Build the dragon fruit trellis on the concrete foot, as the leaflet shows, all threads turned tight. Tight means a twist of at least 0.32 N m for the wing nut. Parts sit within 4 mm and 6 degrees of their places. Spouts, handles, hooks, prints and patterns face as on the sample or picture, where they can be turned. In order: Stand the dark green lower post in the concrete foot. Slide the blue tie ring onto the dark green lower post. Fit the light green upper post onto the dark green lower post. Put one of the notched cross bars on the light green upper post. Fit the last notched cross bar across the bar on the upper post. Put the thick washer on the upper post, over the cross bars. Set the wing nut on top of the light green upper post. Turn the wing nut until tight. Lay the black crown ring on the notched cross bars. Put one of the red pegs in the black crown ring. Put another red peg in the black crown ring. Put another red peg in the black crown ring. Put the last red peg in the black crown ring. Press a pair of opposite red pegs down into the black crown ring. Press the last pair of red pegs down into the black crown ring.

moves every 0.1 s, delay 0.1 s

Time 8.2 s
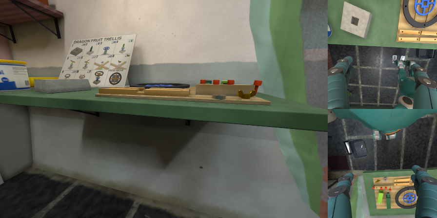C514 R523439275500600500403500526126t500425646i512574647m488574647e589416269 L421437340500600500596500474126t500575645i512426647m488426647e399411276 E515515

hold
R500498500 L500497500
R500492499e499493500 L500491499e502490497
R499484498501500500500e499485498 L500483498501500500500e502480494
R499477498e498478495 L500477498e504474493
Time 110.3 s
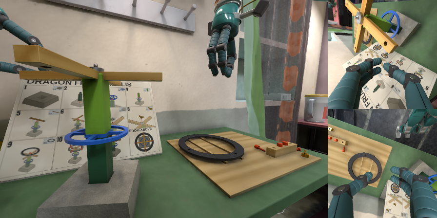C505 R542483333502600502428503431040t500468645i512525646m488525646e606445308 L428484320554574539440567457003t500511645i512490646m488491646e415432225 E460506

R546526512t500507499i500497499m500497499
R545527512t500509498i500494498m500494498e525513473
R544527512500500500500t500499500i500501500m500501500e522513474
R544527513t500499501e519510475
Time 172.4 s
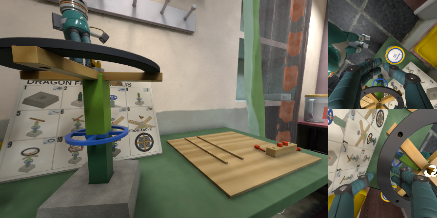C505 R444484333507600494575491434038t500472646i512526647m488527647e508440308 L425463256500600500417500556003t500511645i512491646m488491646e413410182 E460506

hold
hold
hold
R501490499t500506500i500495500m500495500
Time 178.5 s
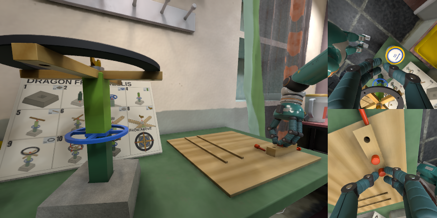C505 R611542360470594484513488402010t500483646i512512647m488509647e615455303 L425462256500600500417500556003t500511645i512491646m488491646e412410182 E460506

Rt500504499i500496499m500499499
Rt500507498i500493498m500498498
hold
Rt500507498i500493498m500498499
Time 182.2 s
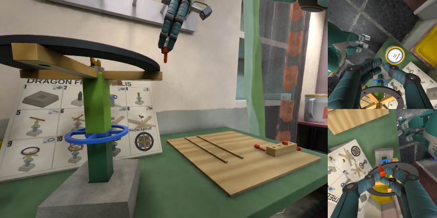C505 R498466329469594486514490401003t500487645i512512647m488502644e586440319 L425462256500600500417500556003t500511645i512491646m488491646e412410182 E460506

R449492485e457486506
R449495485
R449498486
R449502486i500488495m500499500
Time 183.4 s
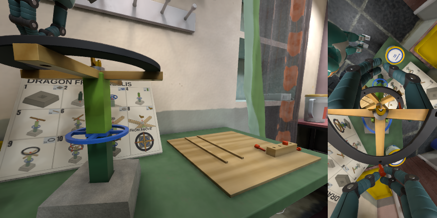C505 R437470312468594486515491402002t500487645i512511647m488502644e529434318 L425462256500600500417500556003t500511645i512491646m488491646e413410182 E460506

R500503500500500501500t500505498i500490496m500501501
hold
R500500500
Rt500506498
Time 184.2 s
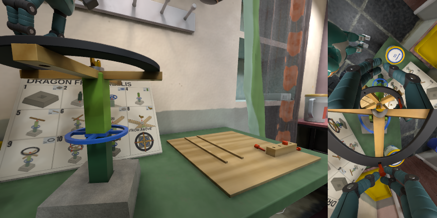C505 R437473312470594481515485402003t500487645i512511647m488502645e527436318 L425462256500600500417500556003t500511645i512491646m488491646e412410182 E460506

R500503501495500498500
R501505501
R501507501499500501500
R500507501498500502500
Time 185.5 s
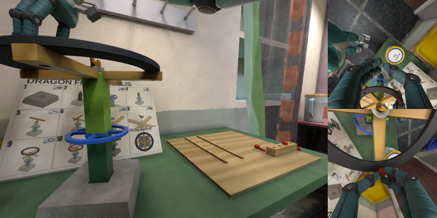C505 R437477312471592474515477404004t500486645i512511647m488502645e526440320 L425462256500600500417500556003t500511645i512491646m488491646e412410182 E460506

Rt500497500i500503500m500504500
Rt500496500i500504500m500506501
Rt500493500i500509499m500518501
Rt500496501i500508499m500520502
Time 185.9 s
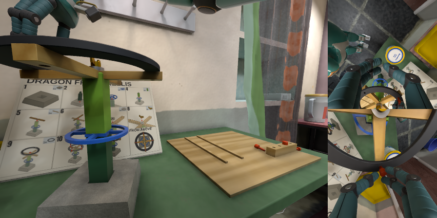C505 R437477312471592474515477404010t500483645i512515647m488505645e526440320 L425462256500600500417500556003t500511645i512491646m488491646e412410182 E460506

Rt500498500i500505499m500514501
Ri500501500m500504501
Ri500499500
hold
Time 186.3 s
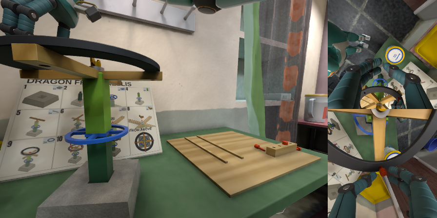C505 R437477312471592474515477404025t500479645i512522647m488522646e526440320 L425462256500600500417500556003t500511645i512491646m488491646e412410182 E460506

R500498500m500499500
R502490502
R507482504
R519479508501499500500
R532481511502498499500t500499500e526489504
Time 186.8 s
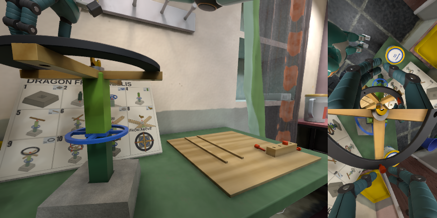C505 R438473313471592474515477404025t500479645i512521646m488521647e527438319 L425462256500600500417500556003t500511645i512491646m488491646e412410182 E460506

R542489513502497499500e536491507
R548497514503497498500
R550500514503497498500
R549501513502497498500
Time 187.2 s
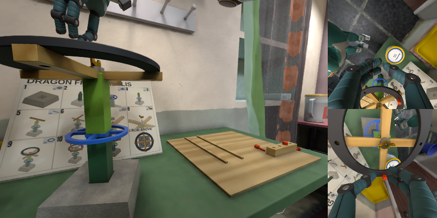C505 R456468319473594477518481403026t500478645i512521646m488521647e542435322 L425462256500600500417500556003t500511645i512491646m488491646e412410182 E460506

R550501514502497498500
R550501514502497498500
R550503513503497498500
R550506513503497498500
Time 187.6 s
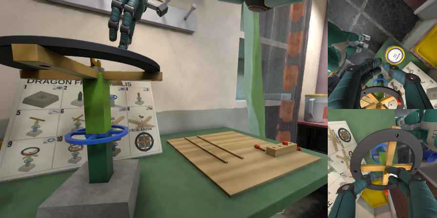C505 R478468325476595479521484404026t500478645i512521646m488521647e561437324 L425463256500600500417500556003t500511645i512491646m488491646e412410182 E460506

R549509514502497498500
R548511514502497498500
R548513513502497498500
R547514513503497498500
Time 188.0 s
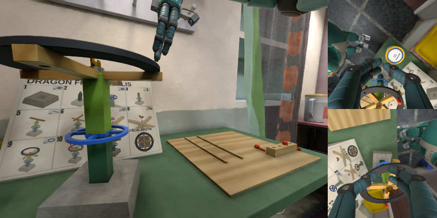C505 R500472331480596482525487404026t500478645i512521646m488521647e579440322 L425463256500600500417500556003t500511645i512491646m488491646e412410182 E460506

R547516513503497498500
R546518513502497498500
R546521513502497498500
R545522513503498498500
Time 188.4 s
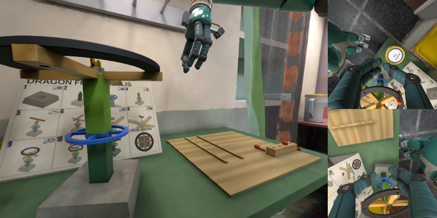C505 R521479336483597485530490405026t500478645i512521646m488521647e596444316 L425463256500600500417500556003t500511645i512491646m488491646e412410182 E460506

R544523512503498498500
R544524512502497498500
R544524512502497498500
R545524513503497498500
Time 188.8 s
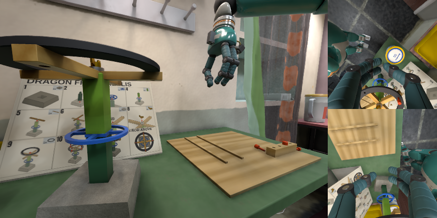C505 R540489342486598487533493406026t500478645i512521646m488521647e609447307 L425463256500600500417500556003t500511645i512491646m488491646e412410182 E460506

R544524512503497498500e519506481
R544525512502497498500
R543524512502497498500
R544524512503498497500
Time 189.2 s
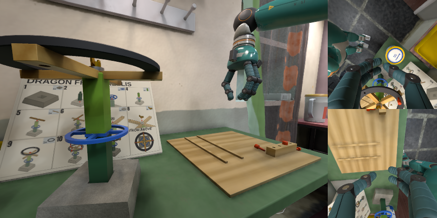C505 R560500347489599490538495408026t500478645i512521646m488521647e617449298 L425462256500600500417500556003t500511645i512491646m488491646e412410182 E460506

R544524512503498498500
R544524512503497498500
R544524512503497498500
R543524512502497497500
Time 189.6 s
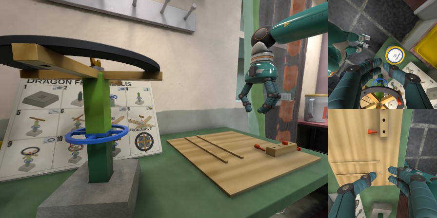C505 R580510352492599493541497409026t500478645i512521646m488521647e622450292 L425462256500600500417500556003t500511645i512491646m488491646e412410182 E460506

R545525513502497497500
R544525513503497498500e503504497
R544524512503497498500
R543524511502497498500
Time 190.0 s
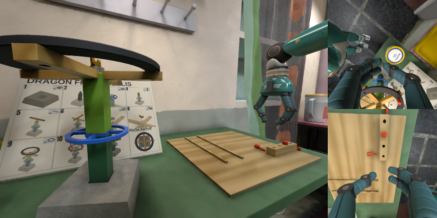C505 R600521358495600496546499411026t500478645i512521646m488521647e624450290 L425462256500600500417500556003t500511645i512491646m488491646e412410182 E460506

R539526510502498497500
R532527510503498497500
R519524506502498498500
R508519502
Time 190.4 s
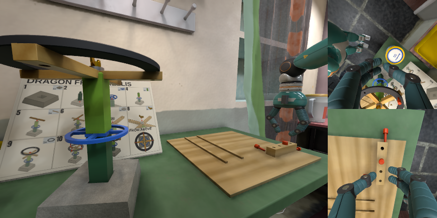C505 R617533363499600499549500413026t500478645i512521646m488521647e622451292 L425462256500600500417500556003t500511645i512491646m488491646e412410182 E460506

R502510501
hold
R500500500
hold
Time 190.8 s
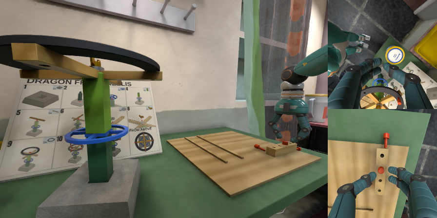C505 R619538363499600500550500413026t500478645i512521646m488521647e621451294 L425462256500600500417500556003t500511645i512491646m488491646e412410182 E460506

R500501499
R498505500500499500500
R497509500501498499500
R498510500
R499509500
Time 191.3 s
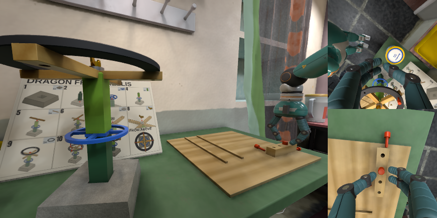C505 R618541363500600500551500414026t500478645i512521646m488521647e621451295 L425462256500600500417500556003t500511645i512491646m488491646e412410182 E460506

R500505500
R500502500
hold
R500500500
Rt500504500i500496500m500496500
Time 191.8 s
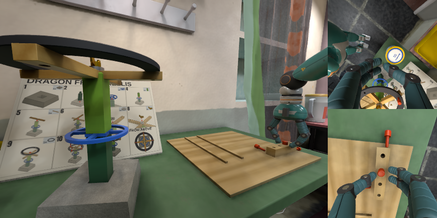C505 R618543363500600500551500414026t500478645i512521646m488521647e620452296 L425462256500600500417500556003t500511645i512491646m488491646e412410182 E460506

Ri500495500m500495500
Rt500504500m500495500
Rt500504500i500495500m500495500
Rt500504500i500495500m500495500
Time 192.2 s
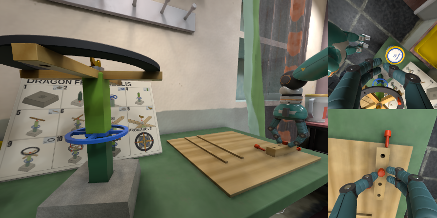C505 R618542363500600500551500414017t500482645i512516646m488516647e620452296 L425462256500600500417500556003t500511645i512491646m488491646e412410182 E460506

Rt500504500i500495500m500495500
Rt500499500i500498500m500495500
Ri500499500m500495500
Rt500503499i500497499m500499499
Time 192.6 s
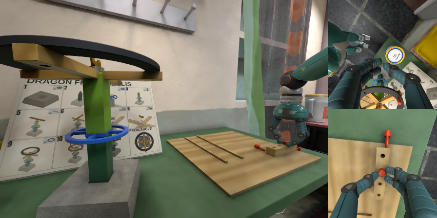C505 R618542363500600500551500414013t500483646i512515647m488511647e620452296 L425462256500600500417500556003t500511645i512491646m488491646e412410182 E460506

Rt500508498i500494498m500496498
Rt500512496i500491497m500493497
Rt500513495i500490496m500492496
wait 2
R500494500
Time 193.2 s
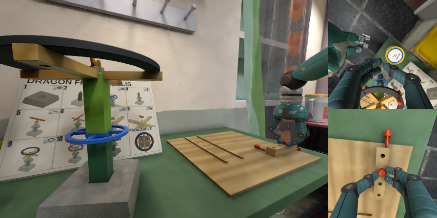C505 R618542363500600500551500414012t500484646i512515647m488512647e620452296 L425462256500600500417500556003t500511645i512491646m488491646e412410182 E460506

R500486500
R500480500e505501493
R498478498
R489474494499499501500t500510496m500494498
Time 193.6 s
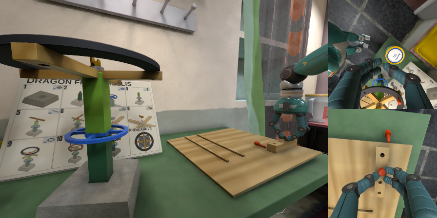C505 R618536363500600500551500414005t500488644i512513646m488507644e622451293 L425462256500600500417500556003t500511645i512491646m488491646e412410182 E460506

R479471488i500490497
R469473483500499500500t500507497
R461477479500498500500i500489496m500499500e508499484
R458478477e506500488
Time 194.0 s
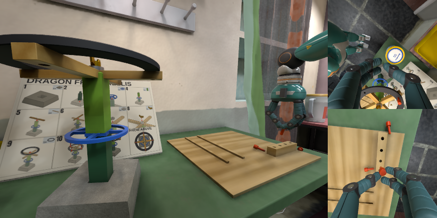C505 R607524357500600500553500415003t500489644i512514647m488503643e625450287 L425462256500600500417500556003t500511645i512491646m488491646e412410182 E460506

R457478477499499501500e503499492
R457479478499498501500e501499496
R457479478
R457478477499499501500
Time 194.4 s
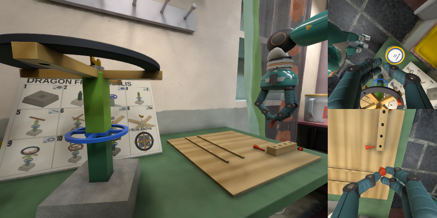C505 R588514347500600501555501416003t500489644i512514647m488503643e626449283 L425462256500600500417500556003t500511645i512491646m488491646e412410182 E460506

R457478477499498501500
R457478478e495501512
R457478478499499500500e493502516
R457478477500498500500e490499519
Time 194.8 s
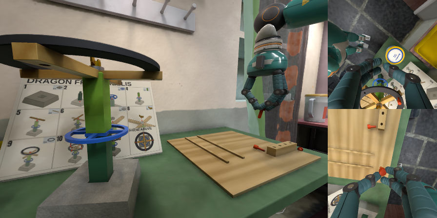C505 R569504337499600500556501417003t500489644i512514647m488503643e625449286 L425462256500600500417500556003t500511645i512491646m488491646e412410182 E460506

R457478477499498501500e487498522
R457477478499499501500
R457479477499498501500t500506498i500488495
R457478477
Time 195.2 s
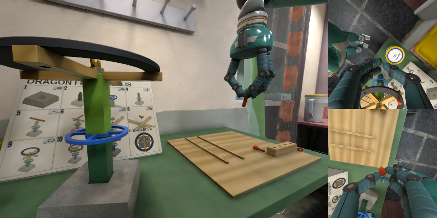C505 R550495327499600500558501419003t500489644i512514647m488503643e619448296 L425463256500600500417500556003t500511645i512491646m488491646e412410182 E460506

R457478478500499500500
R457478477500498500500
R456478477
R457478477499499501500
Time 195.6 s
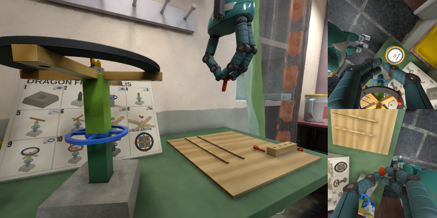C505 R531485317499600500560501420003t500488645i512513646m488503643e606445309 L425463256500600500417500556003t500511645i512491646m488491646e412410182 E460506

R457479477499498501500
R457480477e452484517
R456480476500499500500
R455481476500498501500
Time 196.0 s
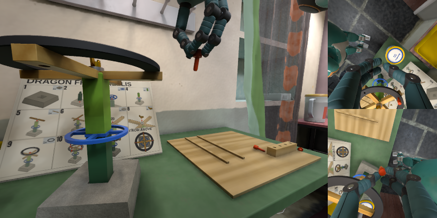C505 R512476307498600500562501421003t500488645i512513646m488503643e586440319 L425462256500600499417500556003t500511645i512491646m488491646e412410182 E460506

R455484476
R455487476500499501500
R454489476500499500500
R454492476500498500500e451486493
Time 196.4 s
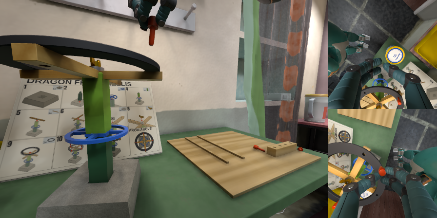C505 R492469296498600500564502423003t500488645i512513646m488503643e563433322 L425462256500600500417500556003t500511645i512491646m488491646e412410182 E460506

R454497475500498501500
R456501476
R461506479500499501500
R473511486
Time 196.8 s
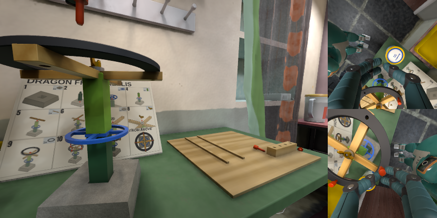C505 R472468286498600500565501424003t500488645i512513646m488503643e541428318 L425462256500600500417500556003t500511645i512491646m488491646e412410182 E460506

R488513494
R497509499
R500503500
hold
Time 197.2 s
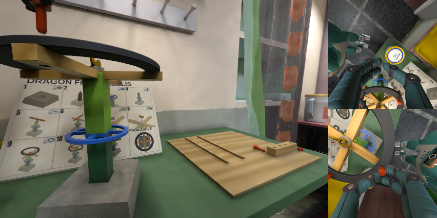C505 R467472283497600500566502425003t500488645i512513646m488503643e533429317 L425462256500600500417500556003t500511645i512491646m488491646e412410182 E460506

hold
R499502501498499497500
R497503501496499493500
R496504501496500492500
R496504501497500493500
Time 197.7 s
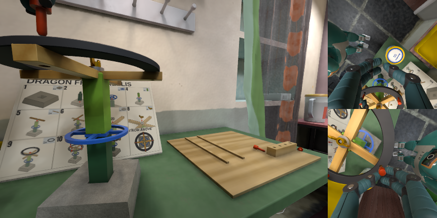C505 R466473283502600497566496425003t500488645i512513646m488503643e531430317 L425462256500600500417500556003t500511645i512491646m488491646e412410182 E460506

R499504500
R500505500501500499500
R501506500503500501500
R501506499503500502500
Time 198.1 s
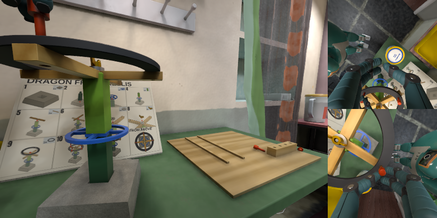C505 R466475283508600495566491425003t500488645i512513646m488503643e527431316 L425462256500600500417500556003t500511645i512491646m488491646e412410182 E460506

R500506499503500502500
R500505500
R500503500
hold
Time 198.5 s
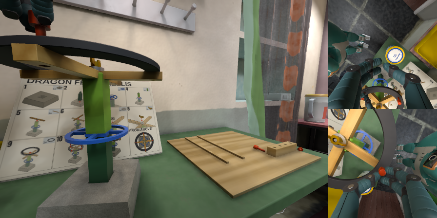C505 R466478283506600499566495425003t500488645i512513646m488503643e528432316 L425462256500600500417500556003t500511645i512491646m488491646e412410182 E460506

hold
Rt500504499i500494498
Rt500501500i500499500
Rt500499500i500502500m500502500
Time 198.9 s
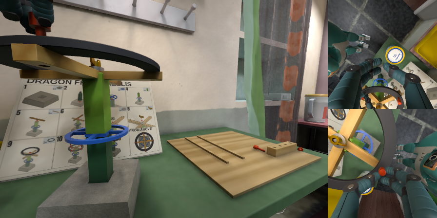C505 R466478283506600499566495425003t500488645i512513647m488503643e528432316 L425462256500600500417500556003t500511645i512491646m488491646e412410182 E460506

Rt500497500i500503500m500503500
Rt500496499i500503499m500505500
Rt500492500i500506500m500511502
Rt500494500i500504500m500512502
